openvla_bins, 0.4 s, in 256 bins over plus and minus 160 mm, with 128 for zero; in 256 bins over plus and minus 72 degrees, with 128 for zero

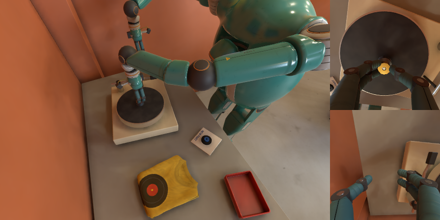R -151 -341 959, 5 62 79, 37 72 -59, 56, tips 0 -37 146, 12 36 147, -12 36 147. L -129 -60 793, 5 63 78, -47 -67 57, 16, tips 0 17 144, 12 -15 145, -12 -16 146. Base. Camera 1447, -5 -63 -78

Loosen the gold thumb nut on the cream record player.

128 128 128 128 128 128 114 128 128 128 128 128 128 128 128 128 127 128 128 124 73 60 2 128 129 129 128 128 128 128 127 128 128 128 128
